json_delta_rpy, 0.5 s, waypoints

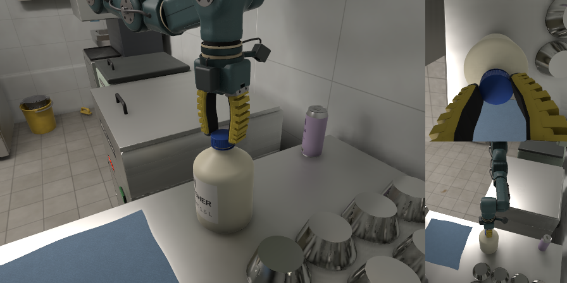R 488 112 191, 0 0 -100, 90 43 0, 39. Base. Camera 903 -94 439, -79 36 -49, 43 90 -3

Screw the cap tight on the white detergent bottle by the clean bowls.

{"arm": {"position": {"x": -5.4, "y": -1.5, "z": -18.7}, "rotation": {"roll": -0.4, "pitch": 0.6, "yaw": -22.8}, "grip": 0.33}, "base": {"forward": 0.0, "left": -0.2, "turn_left": 0.0}}
